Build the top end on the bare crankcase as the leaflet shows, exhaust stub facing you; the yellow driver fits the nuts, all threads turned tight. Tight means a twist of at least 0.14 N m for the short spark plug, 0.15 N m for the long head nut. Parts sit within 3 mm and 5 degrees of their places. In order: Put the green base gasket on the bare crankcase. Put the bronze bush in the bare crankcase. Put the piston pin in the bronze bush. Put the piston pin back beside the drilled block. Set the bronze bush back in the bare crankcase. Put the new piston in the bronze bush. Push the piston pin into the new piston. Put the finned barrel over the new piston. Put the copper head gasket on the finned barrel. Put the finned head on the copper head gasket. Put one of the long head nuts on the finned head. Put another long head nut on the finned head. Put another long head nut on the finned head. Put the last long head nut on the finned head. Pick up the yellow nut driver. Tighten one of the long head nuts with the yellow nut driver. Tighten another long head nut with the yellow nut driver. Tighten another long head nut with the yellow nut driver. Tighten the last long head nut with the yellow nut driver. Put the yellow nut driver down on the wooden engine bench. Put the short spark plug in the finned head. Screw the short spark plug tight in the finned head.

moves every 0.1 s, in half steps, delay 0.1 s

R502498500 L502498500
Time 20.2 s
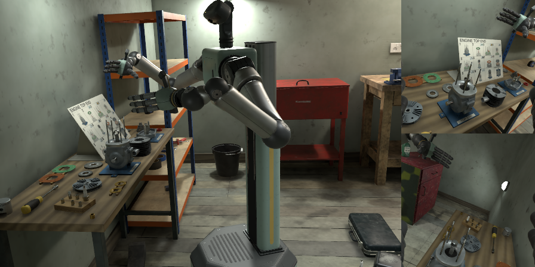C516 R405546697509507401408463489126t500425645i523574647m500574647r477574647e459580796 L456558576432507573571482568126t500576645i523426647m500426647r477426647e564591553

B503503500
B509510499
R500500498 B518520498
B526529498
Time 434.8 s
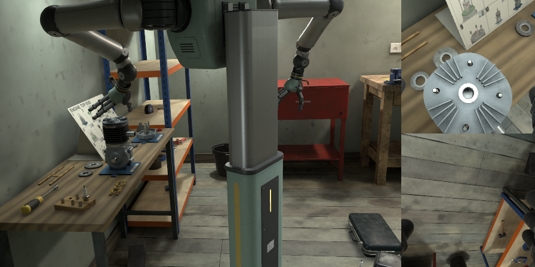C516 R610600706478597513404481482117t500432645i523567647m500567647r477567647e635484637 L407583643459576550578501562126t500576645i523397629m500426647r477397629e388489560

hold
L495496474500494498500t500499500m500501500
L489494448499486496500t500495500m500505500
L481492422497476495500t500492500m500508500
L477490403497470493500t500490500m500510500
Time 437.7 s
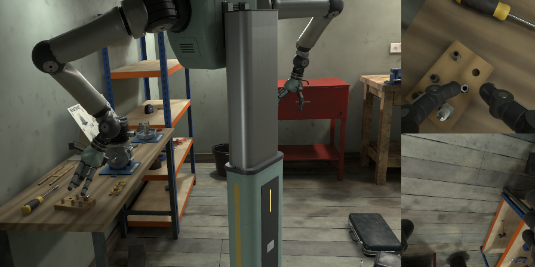C516 R609600706478597513404481482117t500432645i523567647m500567647r477567647e635484637 L386630559444582487478501598019t500521645i523400632m500484646r477398630e390515527

L498532489502528500500t500499500m500501500r500499499e496484481
L497530493502518500500t500500501i500496496m500494502e500496490
L498528498i500496496e506512493
L500524498r500498498e505514495
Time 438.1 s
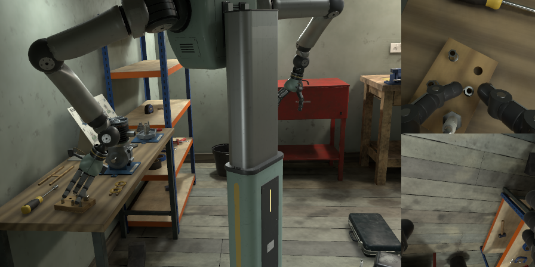C516 R609600706478597513404481482117t500432645i523567647m500567647r477567647e635484637 L385637558442581495492501600016t500519645i523401632m500485646r477399631e390515524

L502518498e503510495
Le503506497
L502502498500502500500
L500500498
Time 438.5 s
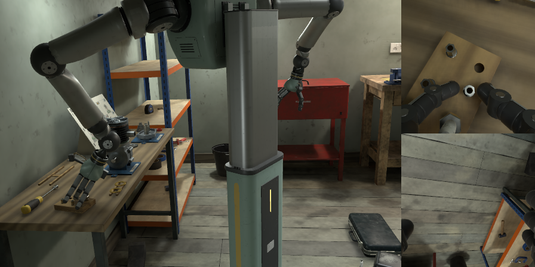C516 R609600706478597513404481482117t500432645i523567647m500567647r477567647e635484637 L386640558442582496493500600018t500519645i523401632m500483647r477399631e391517524

hold
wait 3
L500500500
hold
hold
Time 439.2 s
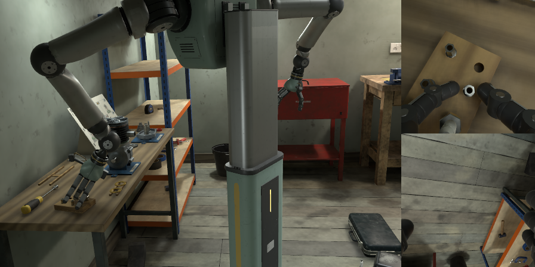C516 R609600706478597513404481482117t500432645i523567647m500567647r477567647e635484637 L385640558442582496494500600018t500519645i523401632m500483647r477399631e391517524

hold
L502504498
L503506497e505508489
L501504496e505506489
hold
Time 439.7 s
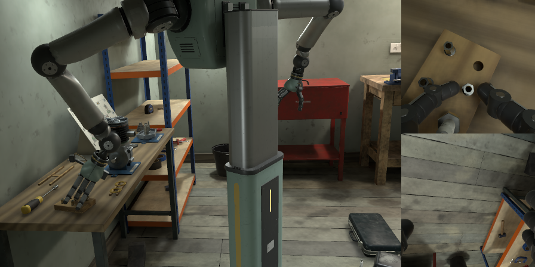C516 R609600706478597513404481482117t500432645i523567647m500567647r477567647e635484637 L386641558442582496493500600018t500519645i523401632m500483647r477399631e392518523

hold
hold
Li500496497m500504500r500498498
Lm500505500
Lm500505500
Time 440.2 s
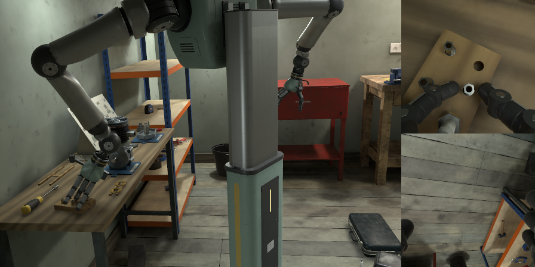C516 R609600706478597513404481482117t500432645i523567647m500567647r477567647e635484637 L386641558442582496494500600017t500519645i523400631m500485647r477399631e392518523

Lm500506500r500498498
Lm500505500
Lm500506500
Lm500503500
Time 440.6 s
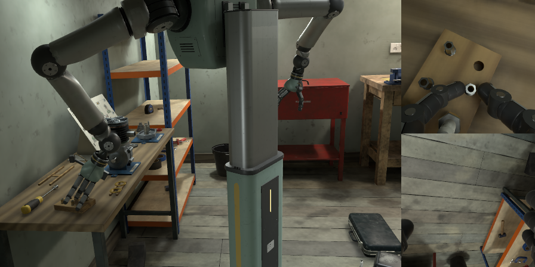C516 R609600706478597513404481482117t500432645i523567647m500567647r477567647e635484637 L386641558442582496494500600010t500519645i523397629m500491647r477400631e392518523

Lt500496499i500501501m500505498r500498498
Lt500493498i500504503m500508496r500501500
Li500506505m500509495r500503503
Lt500492498i500506505r500505504
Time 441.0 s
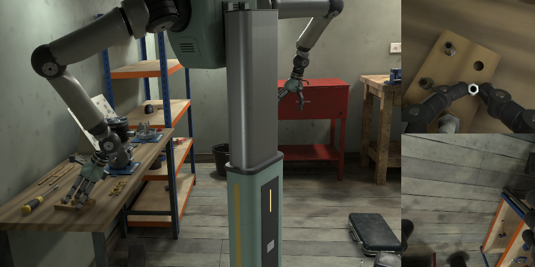C516 R609600706478597513404481482117t500432645i523567647m500567647r477567647e635484637 L386641558442582496494500600007t500518645i523400631m500494646r477402633e392518523

Lt500495498i500506505m500504498
Li500506505
Lr500502501
Lt500496499i500502501m500505498
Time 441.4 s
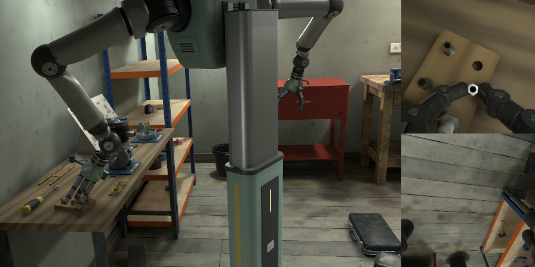C516 R609600706478597513404481482117t500432645i523567647m500567647r477567647e635484637 L386641558442582496494500600006t500518645i523406637m500493646r477406636e392518523

Li500499499r500502501
Lr500504502
hold
Lr500504502
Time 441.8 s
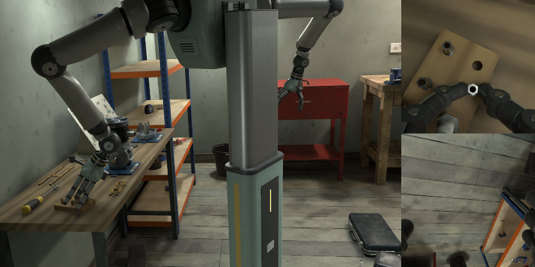C516 R609600706478597513404481482117t500432645i523567647m500567647r477567647e635484637 L386641558442582496494500600007t500518645i523410639m500493646r477412639e392518523

hold
hold
L500490498
L500480498e502494474
L500468498e503490458
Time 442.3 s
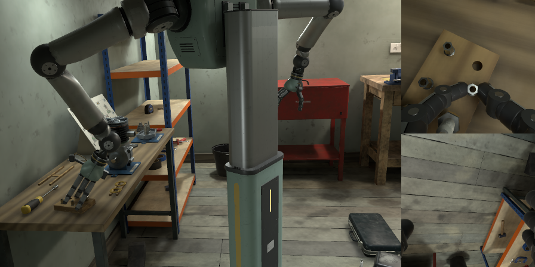C516 R609600706478597513404481482117t500432645i523567647m500567647r477567647e635484637 L386639558442582496494500600006t500517645i523410639m500493646r477413640e392517520

L501460496e502484464
L500472500
L500490500
hold
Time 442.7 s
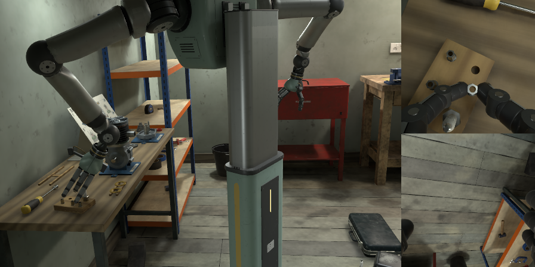C516 R610600706478597513404481482117t500432645i523567647m500567647r477567647e635484637 L386634558442582496494500600006t500517645i523410639m500493646r477413640e392515516

hold
hold
L500500498e509508477
Le518516457
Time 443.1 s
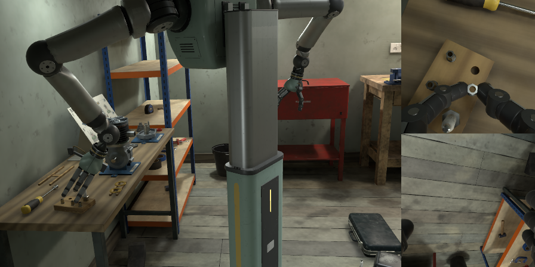C516 R609600706478597513404481482117t500432645i523567647m500567647r477567647e635484637 L386634558442582496494500600006t500517645i523410639m500493646r477413640e393516514

Lt500495498e523520452
Le524520456
Le523516460
L500500498t500496499e523516462
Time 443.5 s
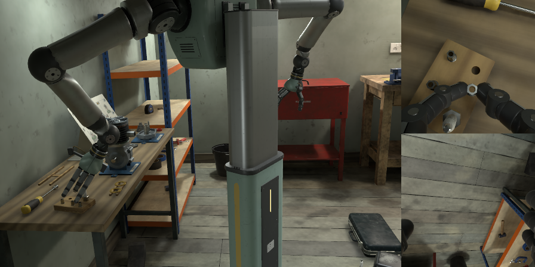C516 R609600706478597513404481482117t500432645i523567647m500567647r477567647e635484637 L386634558442582496493501600006t500517644i523410639m500493646r477413640e398520504

Le524516466
Le523516468
Le525516471
Le525516471
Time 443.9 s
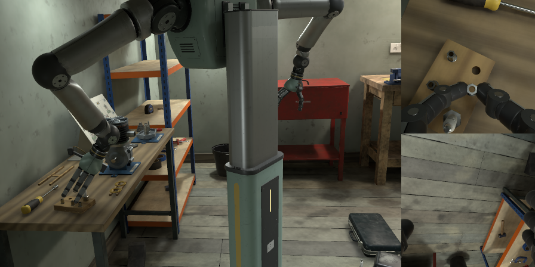C516 R609600706478597513404481482117t500432645i523567647m500567647r477567647e635484637 L386634558442582496493501600006t500517645i523410639m500493646r477413640e404524497

L500498498e526516473
Le526518475
Le528518477
Le530520478
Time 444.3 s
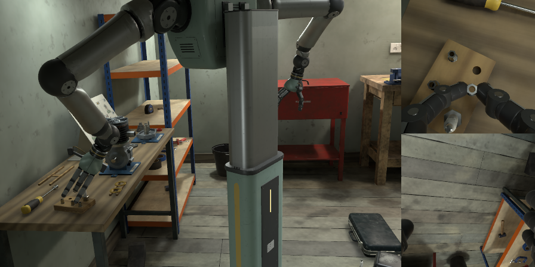C516 R609600706478597513404481482117t500432645i523567647m500567647r477567647e635484637 L386634558442582496493500600006t500517645i523410639m500493646r477413640e410528492

Le529520480
Le531520482
Le530520484
hold
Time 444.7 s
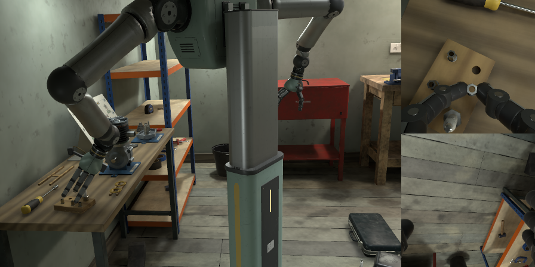C516 R610600706478597513404481482117t500432645i523567647m500567647r477567647e635484637 L386634558443582496493500600006t500517645i523409639m500493646r477413640e417533487

L500500498
hold
hold
hold
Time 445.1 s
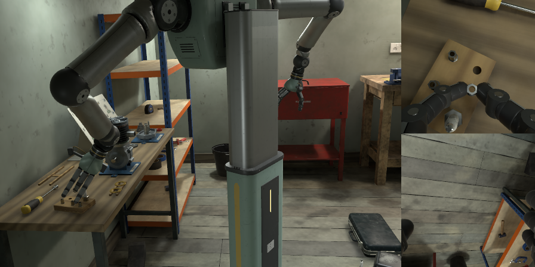C516 R609600706478597513404481482117t500432645i523567647m500567647r477567647e635484637 L386634558442582496493500600006t500517645i523409639m500493646r477413640e417533487

L500500500
Le481488510
Le469480518
Le467476519
Lm500505498e469478520
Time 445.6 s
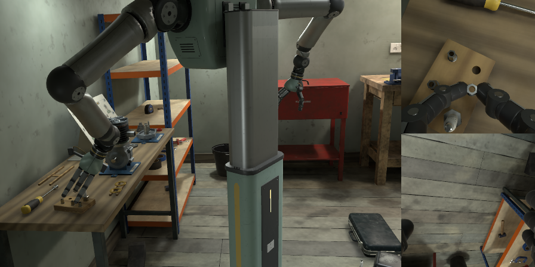C516 R610600706478597513404481482117t500432645i523567647m500567647r477567647e635484637 L386634558442581496493500600006t500517645i523409639m500493646r477413640e412530490

Le471480520
Le473482521
Le474482523
Le476482525
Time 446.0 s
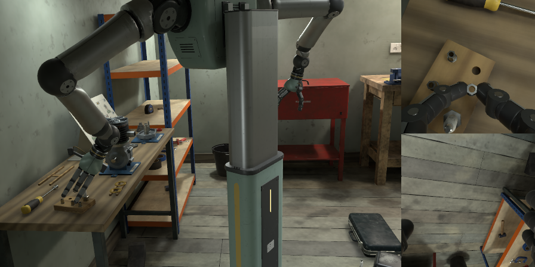C516 R609600706478597513404481482117t500432645i523567647m500567647r477567647e635484637 L386634558442581496493500600006t500517645i523409639m500493646r477413640e406525495

L500500500e475484527
Le475484529
Le475482529
Le477482532
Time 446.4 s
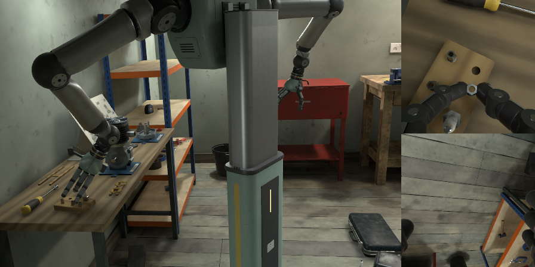C516 R609600706478597513404481482117t500432645i523567647m500567647r477567647e635484637 L386634558442581496494500600006t500517645i523409639m500493646r477413640e400521501

Le476482536
Le477484538
L500498500e477482540
Le478482544
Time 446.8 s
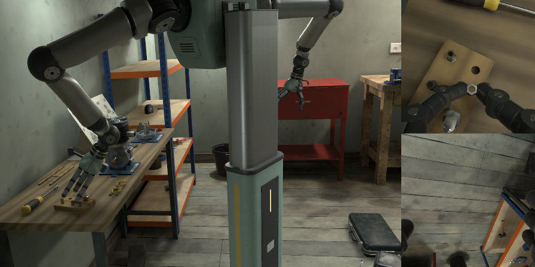C516 R609600706478597513404481482117t500432645i523567647m500567647r477567647e635484637 L386634558442581496494500600006t500517645i523409639m500493646r477413640e395517510

Le479482549
Le480484551
Le481482557
L502498502e481480559
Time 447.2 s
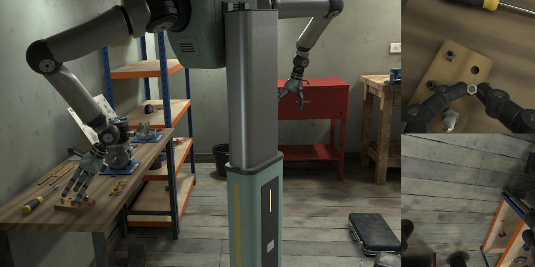C516 R609600706478597513404481482117t500432645i523567647m500567647r477567647e635484637 L386634558442581496494500600006t500517645i523409639m500493646r477413640e390513521

L503484515500502500500e490486537
L506470528500506500500e495490511
L512452546500510500500e497492503
L515438561500514500500
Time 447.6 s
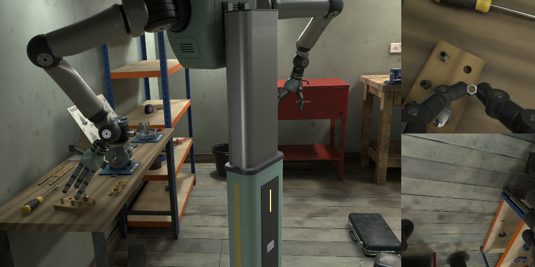C516 R609600706478597513404481482117t500432645i523567647m500567647r477567647e635484637 L387629562442582498497500600006t500517645i523409639m500493646r477413640e388510526

L517432569498516500500m500506498
L517432569498516500500t500495498i500498499m500507497r500502501
L517434569500516500500t500494498i500499500m500509497r500504503
L515432569500514500500t500493498i500501500m500510496r500505503e494490554
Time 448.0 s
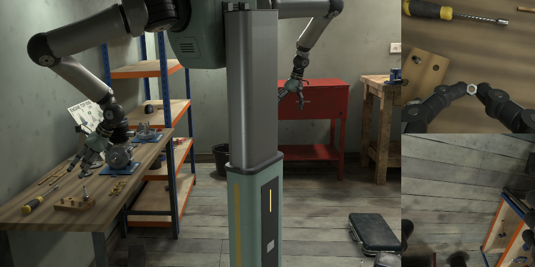C516 R609600706478597513404481482117t500432645i523567647m500567647r477567647e635484637 L390615578443582505509500600006t500516644i523408638m500493647r477414640e388509531

L515432569500514500500t500492497i500502501m500512495r500505503e492470574
L515432569500516500500i500502501m500513494r500505503e493444589
L517432571500516500500t500493498m500511495r500504502e495422597
L517432571500516500500t500494498m500510496r500503501e503408597
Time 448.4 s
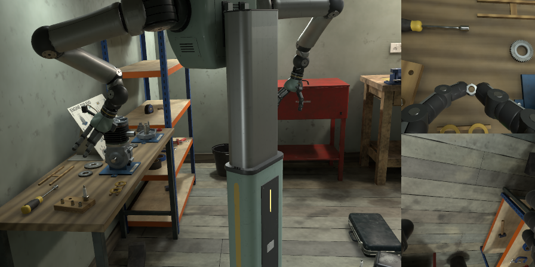C516 R609600706478597513404481482117t500432645i523567647m500567647r477567647e635484637 L394600594444582512521500598005t500516644i523415642m500493647r477419644e386498549

L517434569500514500500t500495498m500508496e516400594
L517436569498514500500t500497499i500494496m500505498r500498499e521410580
L518442574498516500500i500493495r500495498e524424565
L519452580500518500500i500492495r500494497e528438559
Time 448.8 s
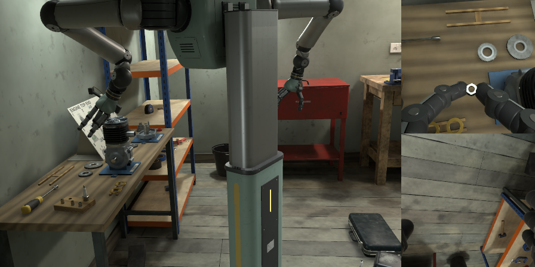C516 R610600706478597513404481482117t500432645i523567647m500567647r477567647e635484637 L397586610446582518532500595006t500516645i523415642m500493647r477421644e390479566

L520468586500516500500i500493495r500495497
L521486589500516500500
L516498573502514500500i500495497m500506497r500497498
L511500550502510500500
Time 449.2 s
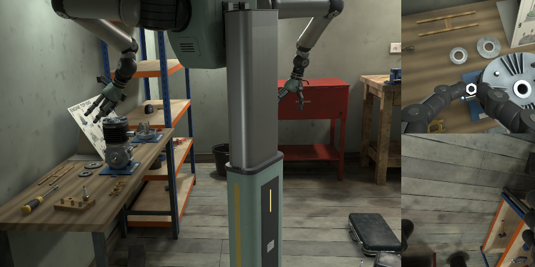C516 R610600706478597513404481482117t500432645i523567647m500567647r477567647e635484637 L401581630448582524544501590006t500516645i523411640m500492647r477415641e395475577

L507500524
hold
Li500501500
hold
